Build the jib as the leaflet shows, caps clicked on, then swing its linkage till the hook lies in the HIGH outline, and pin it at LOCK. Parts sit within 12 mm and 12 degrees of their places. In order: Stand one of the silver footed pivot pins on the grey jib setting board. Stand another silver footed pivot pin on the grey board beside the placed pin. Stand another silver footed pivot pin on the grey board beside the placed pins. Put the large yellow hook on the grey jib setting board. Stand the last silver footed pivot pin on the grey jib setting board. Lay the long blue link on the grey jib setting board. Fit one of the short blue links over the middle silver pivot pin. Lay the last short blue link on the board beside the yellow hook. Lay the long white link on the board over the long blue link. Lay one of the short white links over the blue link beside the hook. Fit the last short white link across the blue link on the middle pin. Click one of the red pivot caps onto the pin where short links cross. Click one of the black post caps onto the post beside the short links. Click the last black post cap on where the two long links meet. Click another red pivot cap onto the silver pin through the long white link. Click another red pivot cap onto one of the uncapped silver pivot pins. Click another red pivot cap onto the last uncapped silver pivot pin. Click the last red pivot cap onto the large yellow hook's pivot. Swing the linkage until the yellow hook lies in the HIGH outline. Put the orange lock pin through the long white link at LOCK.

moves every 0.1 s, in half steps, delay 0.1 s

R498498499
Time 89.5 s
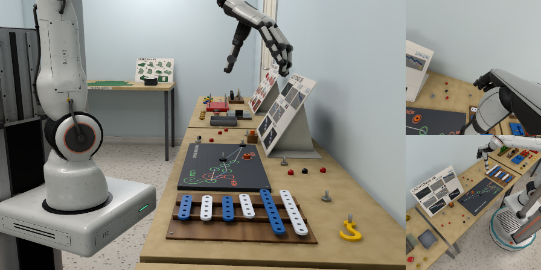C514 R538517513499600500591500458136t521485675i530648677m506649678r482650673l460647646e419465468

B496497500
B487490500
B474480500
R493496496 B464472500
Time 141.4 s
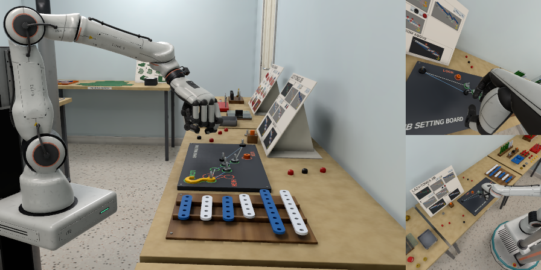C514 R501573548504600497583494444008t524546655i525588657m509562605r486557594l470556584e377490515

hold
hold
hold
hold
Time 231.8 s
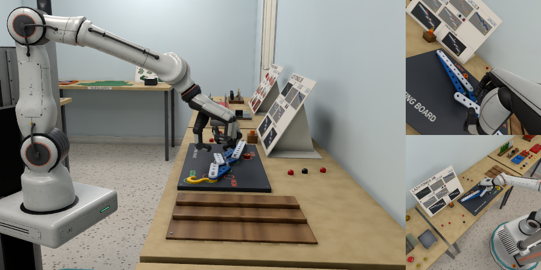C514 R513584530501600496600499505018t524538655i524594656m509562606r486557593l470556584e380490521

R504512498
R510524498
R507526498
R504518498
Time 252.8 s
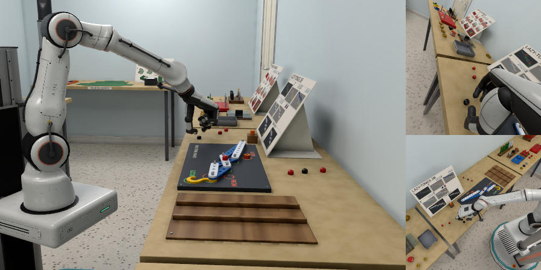C514 R500590617504600503574495567012t524543655i525590657m509562605r486557594l470556584e397492532

R500524516
R501520508
R500518503
R498518499
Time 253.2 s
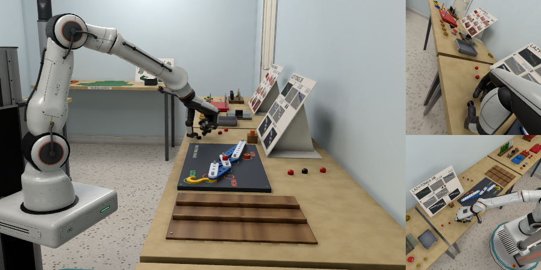C514 R501595620504600503574495567012t524543655i525591657m509562605r486557594l470556584e400493535

R498510499
hold
hold
Rt500505500i500495500
hold
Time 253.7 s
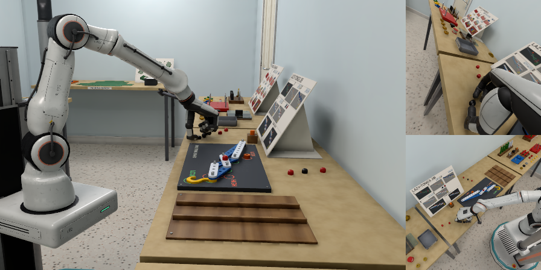C514 R501597620504600503574495567012t524543654i525590657m509562605r486557594l470556584e401493535

Ri500495500
Ri501495500
Rt500502500i501495500
Ri501495500
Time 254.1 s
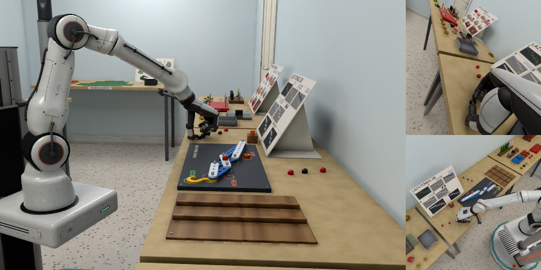C514 R501597620504600503574495567005t524547654i525584657m509562605r486557594l470556584e401493535

Rt500500499i500499499
Rt500503498i500496497m500500497r500501497l501500498
Rt501506497i501494496m500500495r500500496l501501496
Rr500500496
Rt501508498i501493498m500500495r500500496l501501496
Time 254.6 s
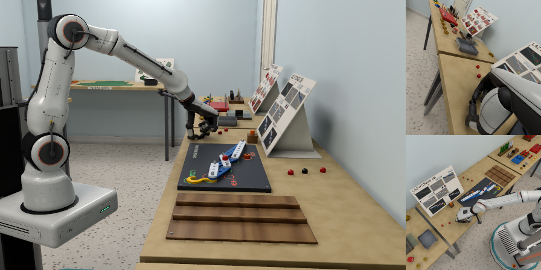C514 R501597620504600503574495567003t524548654i526582656m509562602r486557591l470556582e401493535

Rm500500496r500500496l501501497
Rm500500496r500501496l501501497
Ri501493497m500500496r500501496l500501497
Rm500500496r500501496l500501497
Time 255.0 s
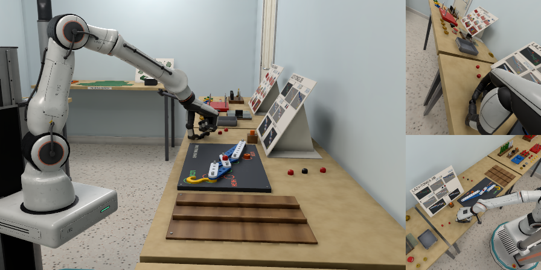C514 R501597620504600503574495567002t524549654i526582656m509562597r486557586l470557578e401493535

R498488499t501507497m500500496r500501496l500501497
R498466499m500500496r500501496l500501497
R502442486
R507428464m500502498r499502498l500501498
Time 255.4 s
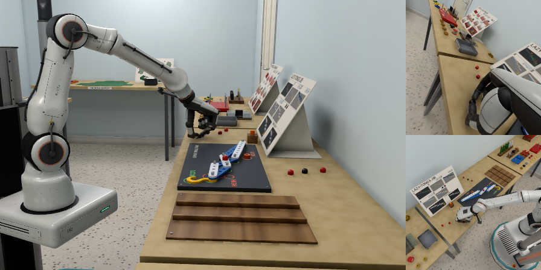C514 R500594620504600503574495567002t525549654i526582656m509562592r486558582l469559574e399493534

R514436441500504500500
R517466418500510500500
R519492406499514502500
R523498396499514502500
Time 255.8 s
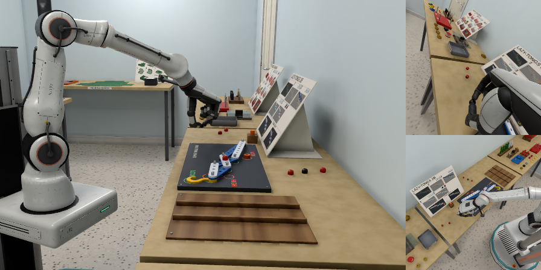C514 R503582609505600504577494564003t525549654i526582656m509564590r485560580l469560572e393491528

R523498396499512502500
R524500394499512502500
R523500396497512500500
R521500397497512500500
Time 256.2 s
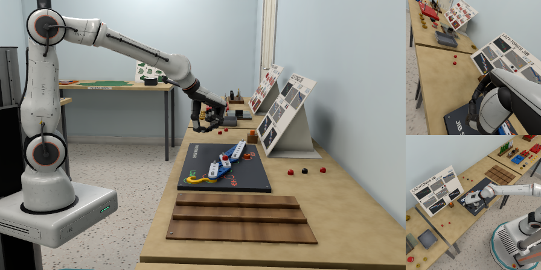C514 R508582587504600504582494556003t525549654i526582656m509564590r485560580l469560572e389490524

R523500396497512500500
R524500394497512500500
R523500396497512500500
R523500396498512499500
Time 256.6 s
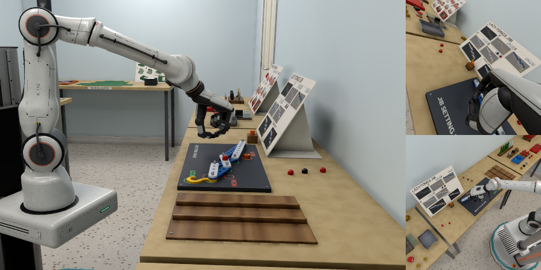C514 R513582565504600504587494549003t525549654i526582656m509564590r485560580l469560572e386490522

R523500396498512499500
R520500402497512500500
R516500416497510500500
R513500435497508500500
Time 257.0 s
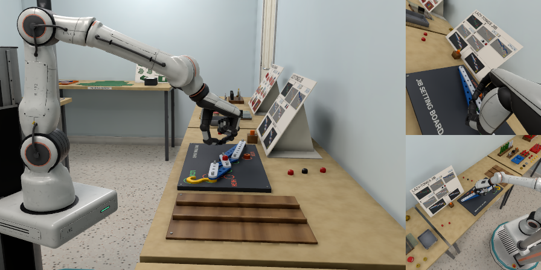C514 R517582543505600503591494541003t525549654i526582656m509564590r485560580l469560572e387490521

R508498460
hold
hold
R498500499
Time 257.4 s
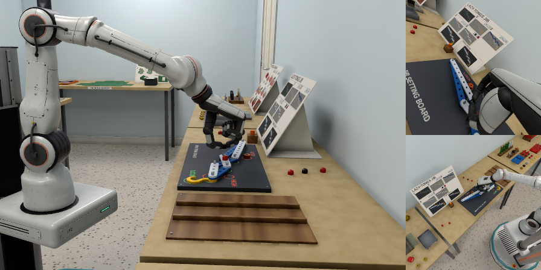C514 R519582533505600503592495538003t525549654i526582656m509564590r485560580l469560572e389490521

hold
hold
R498508512t501511495i502489494r500501500
R496518520t501512495i502488494r500501499
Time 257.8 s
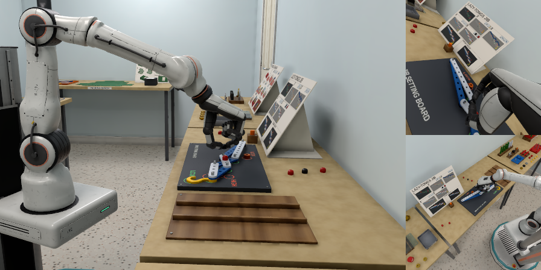C514 R519582533505600502592495538003t525549654i526582656m509564590r485560580l469560572e389490521

R496518517t502513495i503487494
R498512509m500500499
R497512503i502488494
R498514499
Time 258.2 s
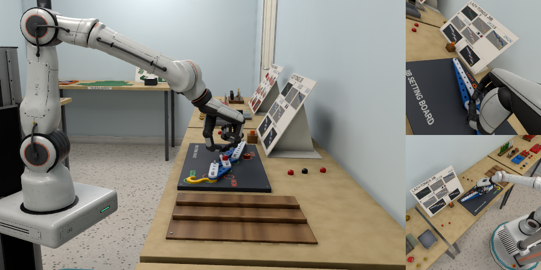C514 R519586537505600502592495538002t525549654i527581656m509564589r486561579l469560572e389490521

R498514499
R498516499
R498518499
R498522499
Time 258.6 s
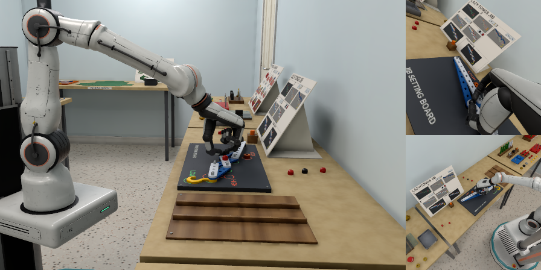C514 R519589537505600502592495538002t525549654i526581656m509564589r486561579l469560572e390490521

R498520499
R497516500
R497508500
R497498500t501510497i502490496
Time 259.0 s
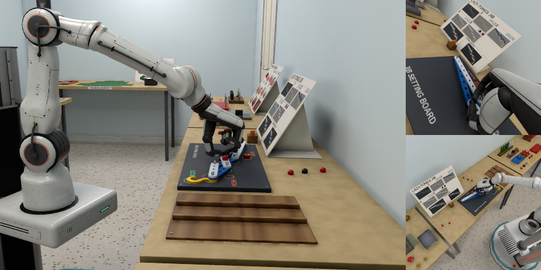C514 R519590537505600502592494538003t525549653i526581655m509564589r486561579l469560572e391490521

R498496499t500503499i500496499
Rt500499500i500500499
Rt500498499i500501499
Rt500498499i500502499
Rt500498500i500502500
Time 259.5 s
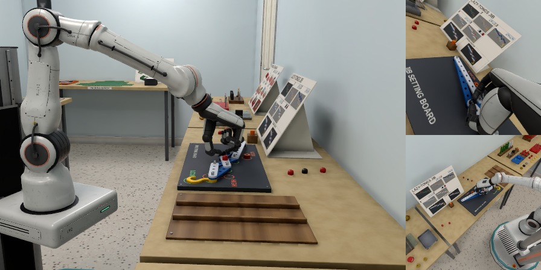C514 R519589537505600502592495538006t525547653i526583656m509564589r486561579l469560572e391490521

Rt500495501i499506500m500499503r500499502l500499502
Ri499508501m500499508r500496504
Rt500498501i499505501m500499508r500497509l501497507
Rm500500509r500499506l502496506
Rm499500508r500500504l501498507
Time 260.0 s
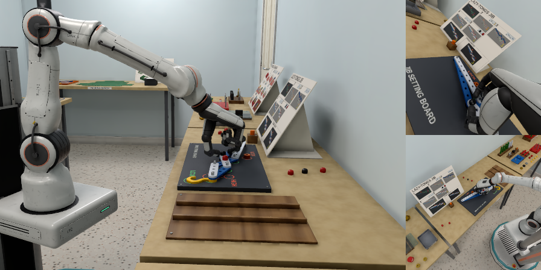C514 R519589537505600502592495538013t525543654i525591656m509563596r486557584l469558575e391490521

Rm499499507r500500503l501499506
Rm500500503r500500503l500501504
Rm500500502r500500503l501500503
Rm500500502r500500503
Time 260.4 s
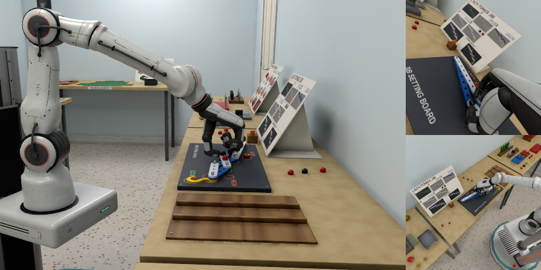C514 R519589537505600502592495538012t525543655i525591657m509562604r486557590l470556583e391490521

R498496499r500500503
R504484498500502500500t499500500
R515474497500506500500
R543478492500518500500t500499500
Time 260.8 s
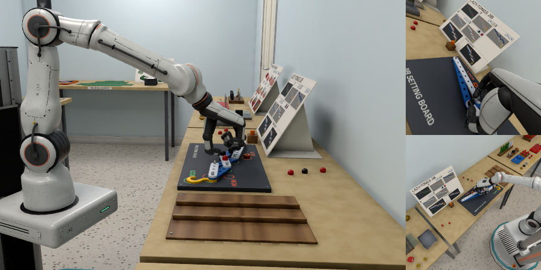C514 R520587537505600502593495537012t524543655i525591657m509562605r486557593l470556585e390490521

R574492487500528500500t501500500
R594498482500532500500
R599500476501534498500
R596498474500536497500
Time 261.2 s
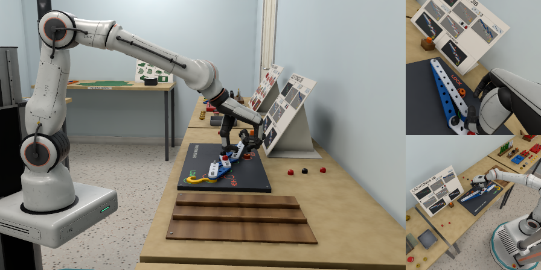C514 R537586533504600501598496517012t525543655i525591657m509562605r486557593l470556585e401492521

R591498470498536496500
R584496466498534496500
R580496461498534496500
R583496458498536496500
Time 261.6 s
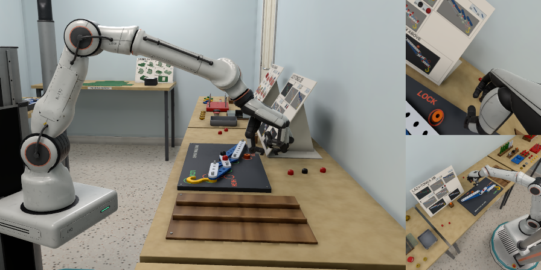C514 R556586527504600501600497492012t525543655i525591657m509562605r486557593l470556585e417497522

R583498458497536497500
R573498460497534497500
R562500464497532497500
R542512475497520497500
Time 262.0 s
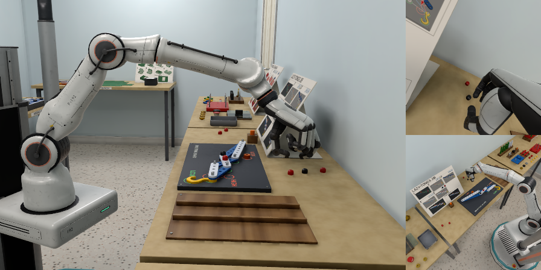C514 R573586518503600500594497466012t525543655i525591657m509562605r486557593l470556585e433506523

R523524485
R508518494
R501504496498500496500
hold
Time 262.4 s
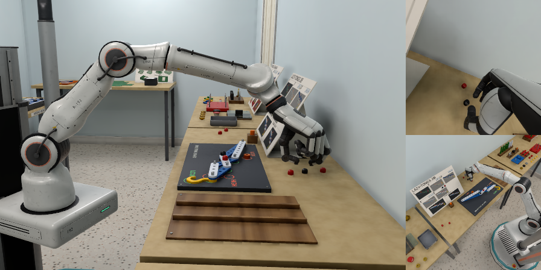C514 R578590515504600498592496461012t525543655i525591657m509562605r486557593l470556585e440511523

hold
R505510504
R510522506
R509524505
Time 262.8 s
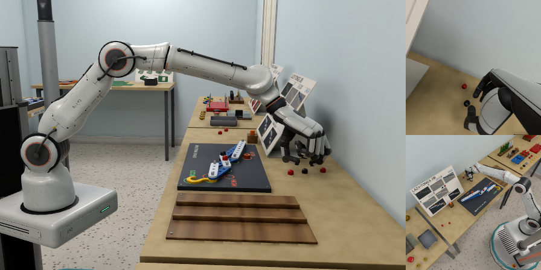C514 R579591516505600498592495461012t525543655i525591657m509562605r486557593l470556585e440511523

R503518503
R500516500
R498516499
R498508499
